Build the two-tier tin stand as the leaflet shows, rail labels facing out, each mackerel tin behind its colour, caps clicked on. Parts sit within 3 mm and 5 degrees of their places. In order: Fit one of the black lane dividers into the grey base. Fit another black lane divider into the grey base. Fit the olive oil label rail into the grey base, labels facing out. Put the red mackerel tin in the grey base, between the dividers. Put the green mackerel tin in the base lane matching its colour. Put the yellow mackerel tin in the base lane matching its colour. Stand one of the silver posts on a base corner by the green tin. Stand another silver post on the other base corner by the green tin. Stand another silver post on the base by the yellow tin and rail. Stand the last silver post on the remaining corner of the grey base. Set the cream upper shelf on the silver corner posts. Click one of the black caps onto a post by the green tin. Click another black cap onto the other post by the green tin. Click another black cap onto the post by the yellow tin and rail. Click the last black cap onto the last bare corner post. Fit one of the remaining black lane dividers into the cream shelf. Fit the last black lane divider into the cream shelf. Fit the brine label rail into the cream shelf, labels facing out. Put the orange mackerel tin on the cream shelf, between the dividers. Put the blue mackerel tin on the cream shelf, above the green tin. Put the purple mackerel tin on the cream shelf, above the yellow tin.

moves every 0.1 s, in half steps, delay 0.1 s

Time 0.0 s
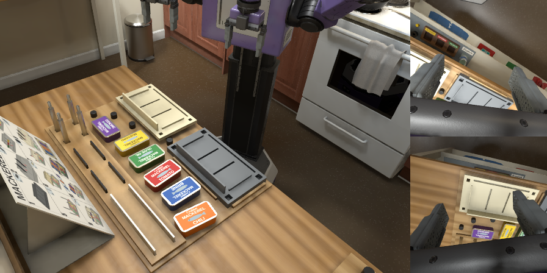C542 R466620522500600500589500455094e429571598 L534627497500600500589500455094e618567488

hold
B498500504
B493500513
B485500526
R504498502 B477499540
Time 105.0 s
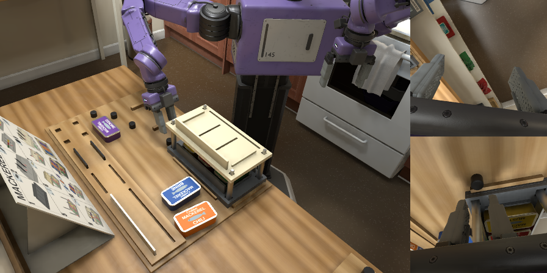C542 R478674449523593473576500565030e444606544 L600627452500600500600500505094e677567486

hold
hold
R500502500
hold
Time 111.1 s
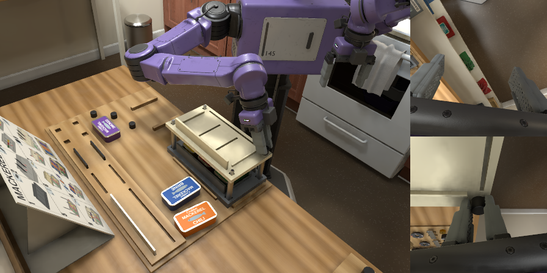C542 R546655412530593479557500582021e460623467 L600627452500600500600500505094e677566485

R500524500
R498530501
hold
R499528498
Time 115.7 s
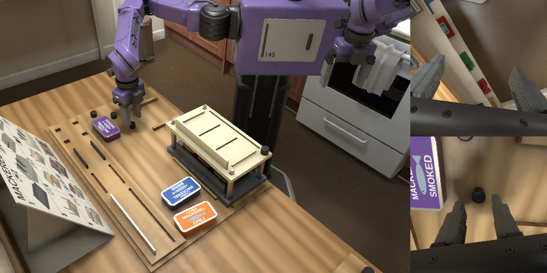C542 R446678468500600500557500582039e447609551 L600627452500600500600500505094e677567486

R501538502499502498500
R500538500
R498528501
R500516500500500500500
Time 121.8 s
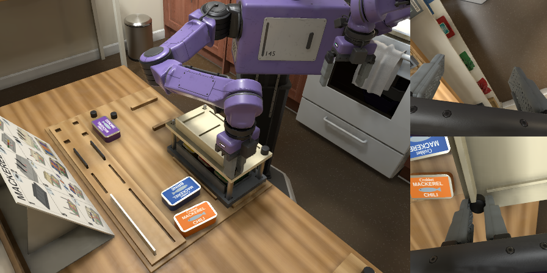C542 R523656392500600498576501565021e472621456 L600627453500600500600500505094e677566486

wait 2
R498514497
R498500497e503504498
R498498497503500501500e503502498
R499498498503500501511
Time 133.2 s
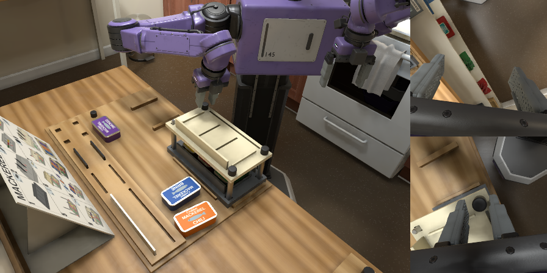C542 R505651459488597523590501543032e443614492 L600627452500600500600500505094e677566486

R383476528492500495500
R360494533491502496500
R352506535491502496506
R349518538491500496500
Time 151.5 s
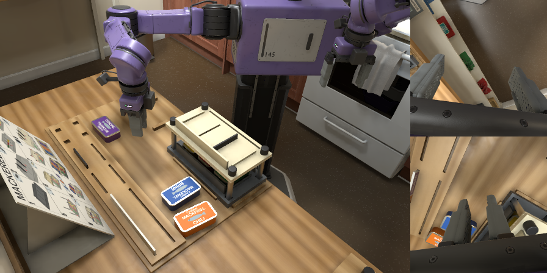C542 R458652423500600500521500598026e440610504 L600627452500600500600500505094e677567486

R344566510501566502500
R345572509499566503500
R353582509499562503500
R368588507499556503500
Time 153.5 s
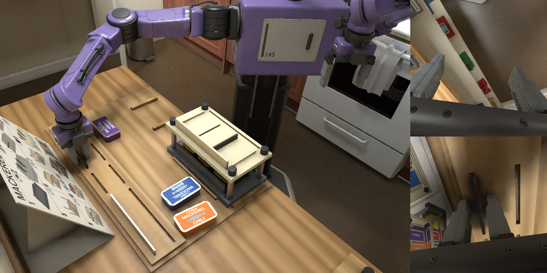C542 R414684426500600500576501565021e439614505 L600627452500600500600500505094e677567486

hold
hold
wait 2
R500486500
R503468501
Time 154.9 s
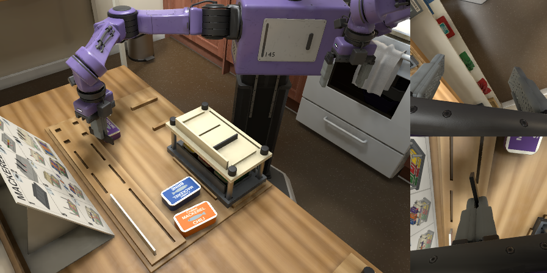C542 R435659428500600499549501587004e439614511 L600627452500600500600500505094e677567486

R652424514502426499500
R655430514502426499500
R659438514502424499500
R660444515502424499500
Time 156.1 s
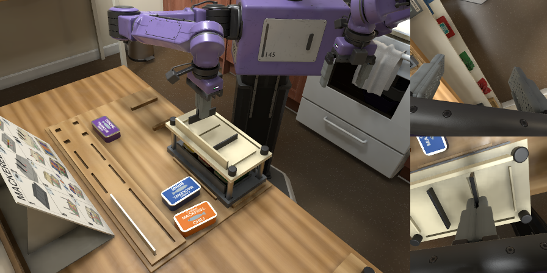C542 R505645433499600500440499580004e444605489 L600627452500600500600500505094e677567486

R518552503
hold
hold
hold
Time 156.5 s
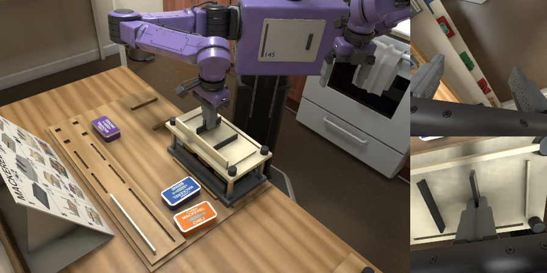C542 R508653433500600500435500576004e445606487 L600627452500600500600500505094e677567486

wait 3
R497504499
R496506500
R496510500
R498510501
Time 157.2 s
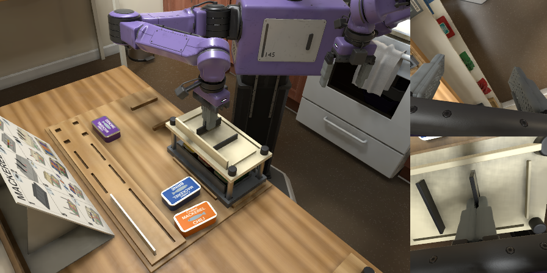C542 R508654433500600500435500576004e445607487 L600627452500600500600500505094e677567486

R498512501
R500510500
R500510500
R500510500
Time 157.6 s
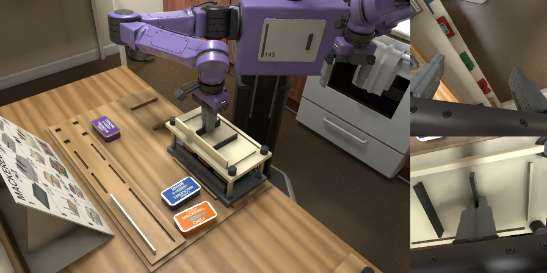C542 R508655433500600500435500576004e445607488 L600627452500600500600500505094e677567486

hold
hold
hold
hold
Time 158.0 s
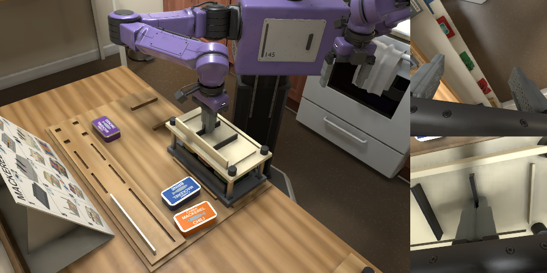C542 R508656433500600500435500576004e445607488 L600627452500600500600500505094e677567486

R500500500499500498514
hold
hold
R500500500500500500500
hold
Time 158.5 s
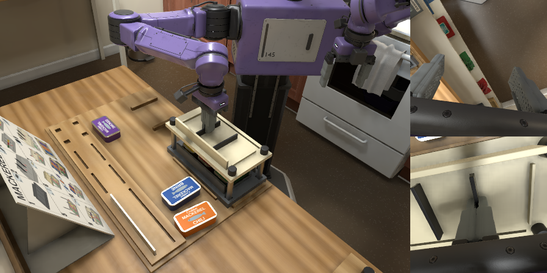C542 R508656433501600500435501576009e444608488 L600627452500600500600500505094e677567486

hold
R500490500
R500474500
R492456491500508500500
R480442475500520500500e505490492
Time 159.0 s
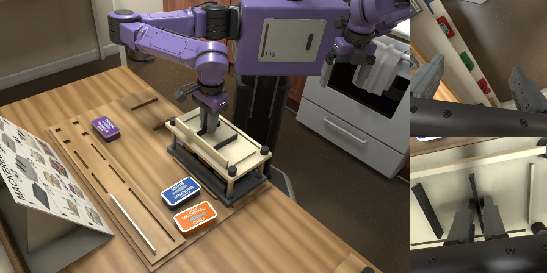C542 R508655433500600500435500576018e445607488 L600627452500600500600500505094e677567486

R459442445501540497500
R437454414502562496500
R419476388503582493500
R407496374503592493500
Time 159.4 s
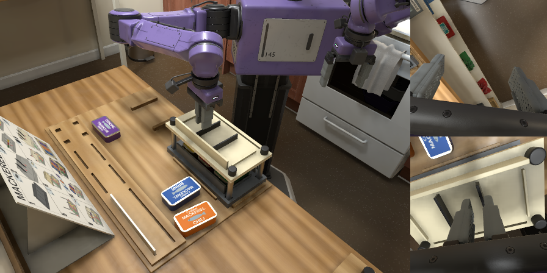C542 R503647426501600500449501586018e445606487 L600627452500600500600500505094e677567486

R401512368502596492508
R400526367500598493500
R400538367499596494500e531508448
R401548368497596495500
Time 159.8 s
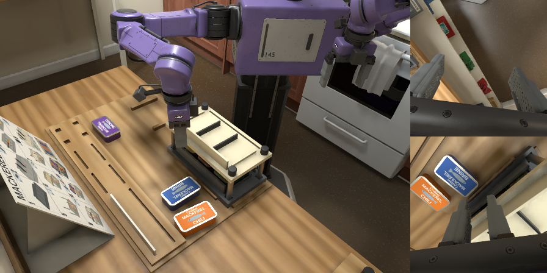C542 R488647407506600501497500600026e448604481 L600627452500600500600500505094e677567486

R404560372497592495500
R406572375495590496500
R414588384495584496500
R423602395493576497500
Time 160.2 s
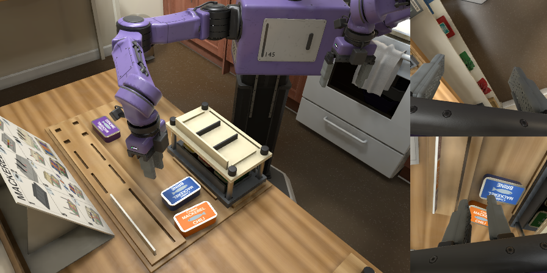C542 R473655387509600497546499589026e455606471 L600627452500600500600500505094e677567486

R438604419494558499500
R457592447496538500500
R477568470496520500500
R490540487497510502500
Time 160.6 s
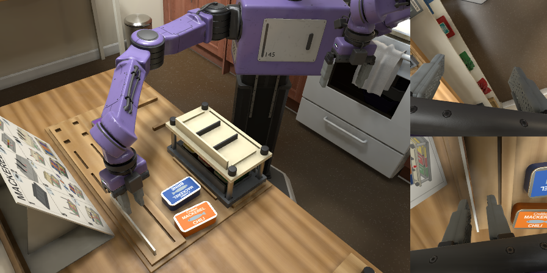C542 R462671373509599492573499568026e465611461 L600627452500600500600500505094e677567486

hold
R499506498
hold
hold
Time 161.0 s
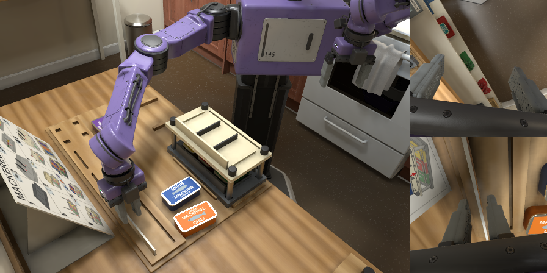C542 R461676371508599491576500565026e467613459 L600627452500600500600500505094e677567486

hold
R500514500
R500530500e503520498
R500542500500498500500
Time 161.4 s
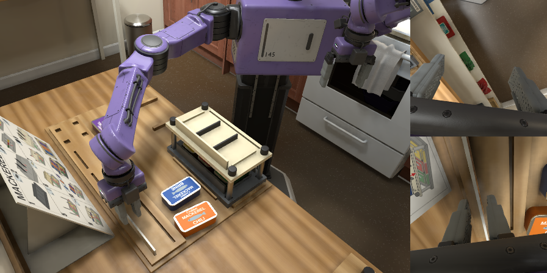C542 R461677371508599491576500565026e467613459 L600627452500600500600500505094e677567486

R500546500
R500532500
hold
R500506500
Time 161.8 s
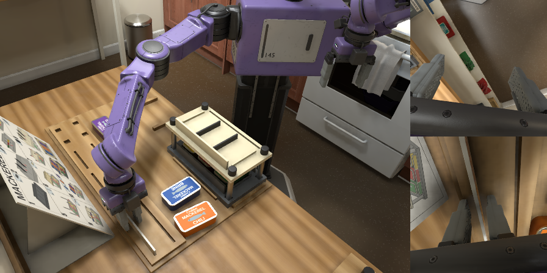C542 R461683371508599491576500565026e468617459 L600627452500600500600500505094e677567486

R500502500500500500474
hold
hold
hold
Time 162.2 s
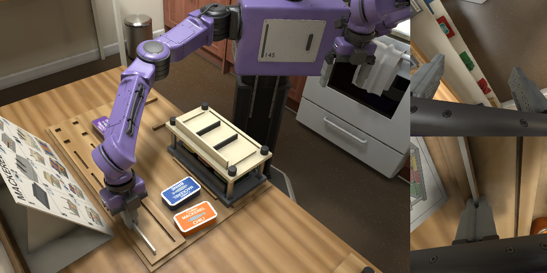C542 R461683371508599491576500565004e468617459 L600627452500600500600500505094e677567486

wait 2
R500486500
R501470502
R505440504
R512414511
R529396531
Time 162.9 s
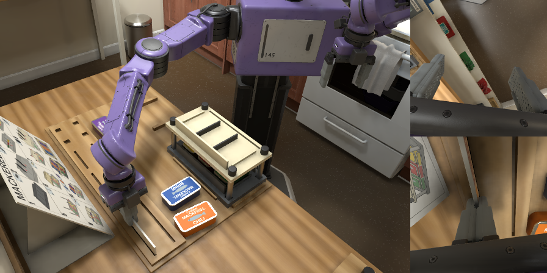C542 R461678371508599491576500565004e467615459 L600627452500600500600500505094e677567486

R550388554e439454557
R571394576e432460568
R585402591
R596416601
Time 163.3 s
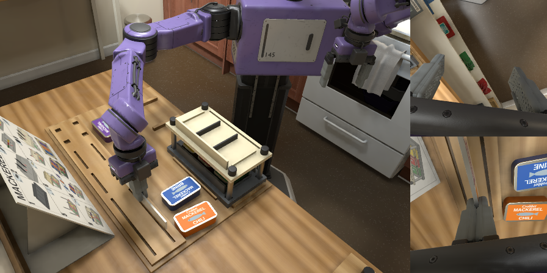C542 R469662379508599490576501565004e459608467 L600627452500600500600500505094e677567486

R602426606
R606438610
R608446612503500498500
R609452614e476492541
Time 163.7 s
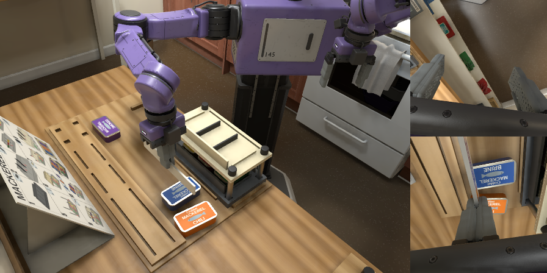C542 R485650395507599490576501565004e451603477 L600627452500600500600500505094e677567486

R610460615
R612468616
R612476616
R613488618
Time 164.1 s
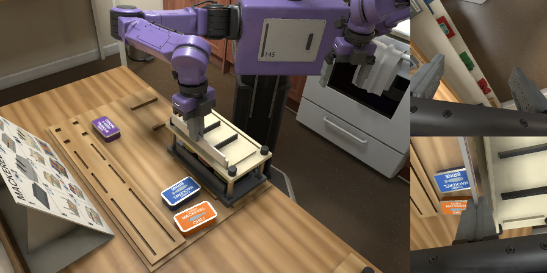C542 R502644412508599490576501565004e448602483 L600627452500600500600500505094e677567486

R612502616
R605524609
R593544596
R567556569e505512485
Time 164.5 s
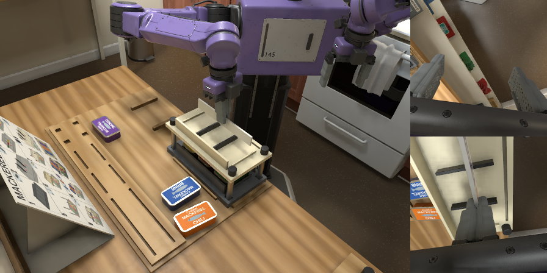C542 R519644429508599490576501565004e448599484 L600627452500600500600500505094e677567486

R541556543e503516489
R520540521
R508524509
hold
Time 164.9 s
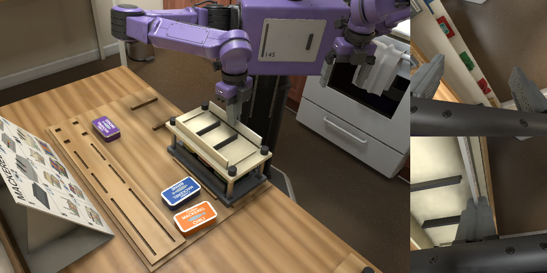C542 R526652436508599491576500565004e448601482 L600627452500600500600500505094e677567486

hold
hold
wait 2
R498502501
R498504501498502501500
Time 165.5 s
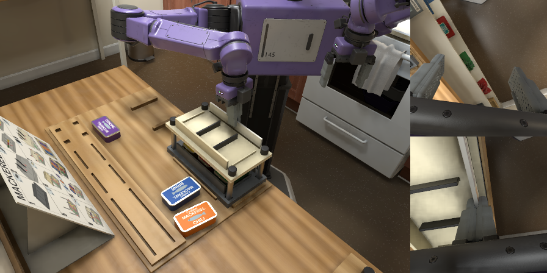C542 R526653436508599491576500565004e448601482 L600627452500600500600500505094e677567486

R498508501
R498510501
R498510501
R500510500
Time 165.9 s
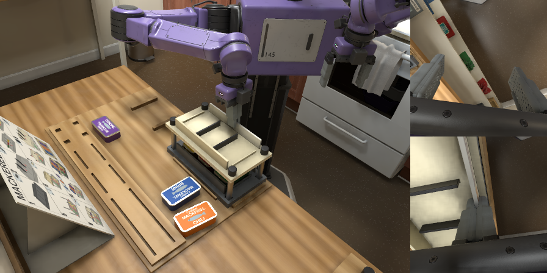C542 R526654437508599490576500564004e448602482 L600627452500600500600500505094e677567486

R500510500
R500510500
hold
hold
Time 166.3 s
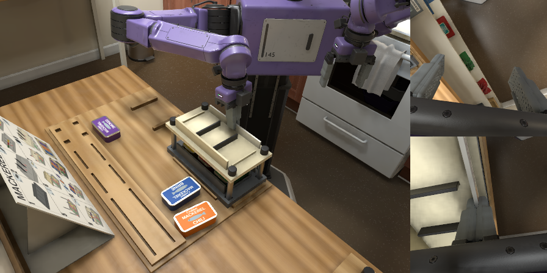C542 R526656437508599490576500564004e448602482 L600627452500600500600500505094e677567486

hold
hold
R500500500500500500514
hold
hold
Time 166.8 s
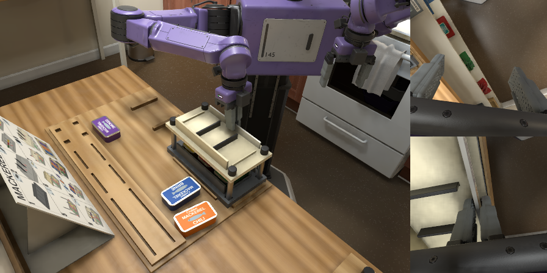C542 R526656437508599490576500564018e448602482 L600627452500600500600500505094e677567486

hold
R501498502
R501484502
R500468500
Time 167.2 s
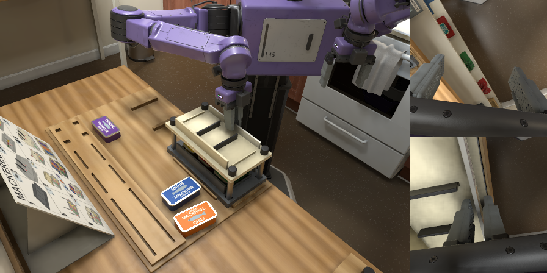C542 R526656437508599490576500564018e448602482 L600627452500600500600500505094e677567486

R496448490500506500500
R492434479501516502500
R478432450505540504500
R466440422510564505500e526468470
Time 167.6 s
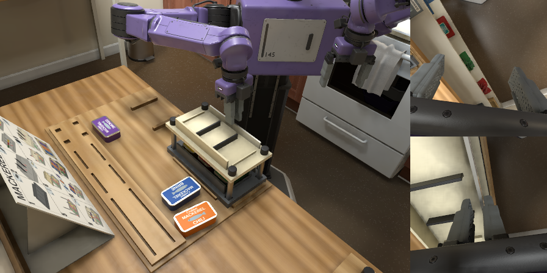C542 R525648435507599490579501561018e448600482 L600627452500600500600500505094e677567486

R457458397512584504500
R450476382515594505540
R448496379514598503540
R447508377514600503540
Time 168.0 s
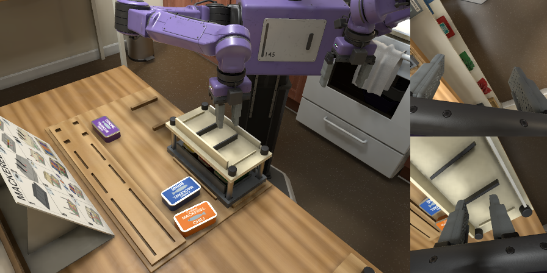C542 R518641420501600496598499522048e453594477 L600627452500600500600500505094e677566486

R450522378514602500500e552488447
R449534376513602499500e554500443
R451550375513602494500e557512441
R452564377510600494500e561522439
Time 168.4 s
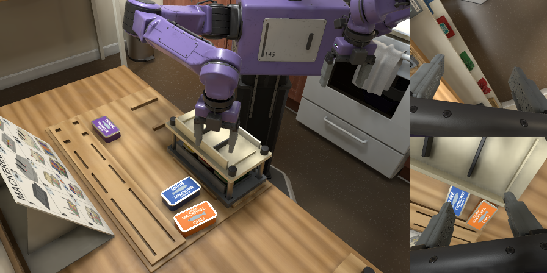C542 R510645401501600504595500468072e461591469 L600627452500600500600500505094e677567486

R455582382509594492500e562534440
R459600393507586493500e563546442
R467616412506570494500e555562449
R476624435502552496500
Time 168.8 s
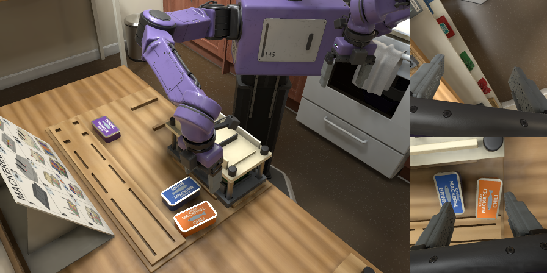C542 R503657383509599509567500426072e471596459 L600627452500600500600500505094e677567486

R485612460501532497500
R492588479
R495554492
R499528498
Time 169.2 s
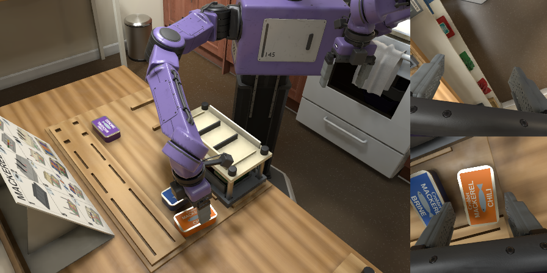C542 R501673376512599508553501415072e477605453 L600627452500600500600500505094e677567486

hold
hold
R500502500
hold
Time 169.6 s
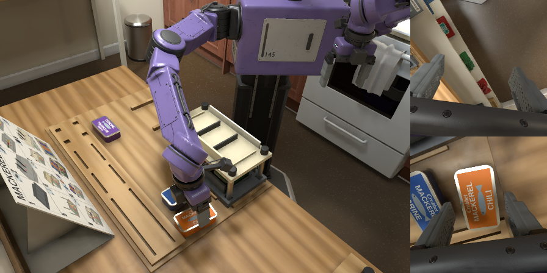C542 R501676376512599508553500415072e477606453 L600627452500600500600500505094e677567486

R500502500500502500500
R500512500
R500524500
R500534500
R500534500
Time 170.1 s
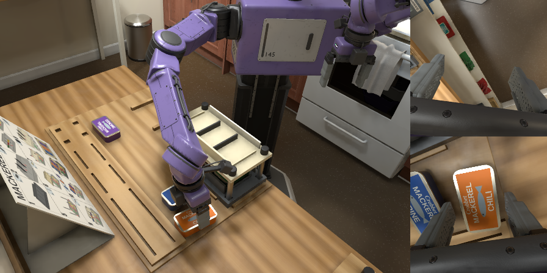C542 R501678376512599507552500415072e478607453 L600627452500600500600500505094e677567486

R500526500
hold
hold
R500500500498500501481
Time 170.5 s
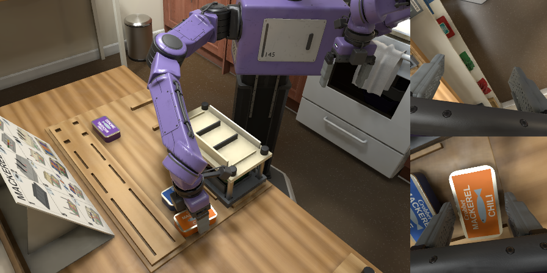C542 R501682376512599508552500414072e478609452 L600627452500600500600500505094e677567486

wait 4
R500500500500500500495
hold
hold
hold
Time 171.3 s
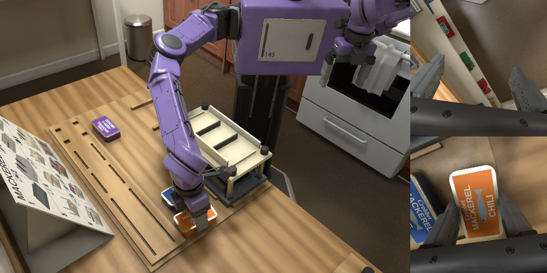C542 R501682376512599507552500414058e478609452 L600627452500600500600500505094e677567486

R500480500
R501456502
R500414504500494500500e487466510
R502378511500486500500e486456511
R504352521500464500500
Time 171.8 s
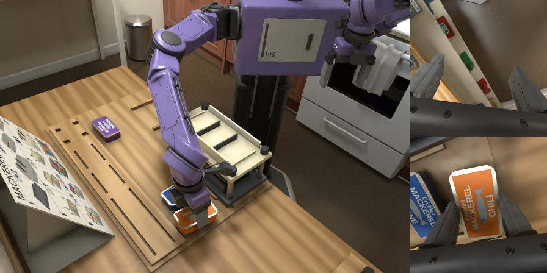C542 R501677376512599507552500415058e477606453 L600627452500600500600500505094e677567486

R508346535500442500500
R511358548500418500500
R513376558502402499500
R513400563503394501500e480466522
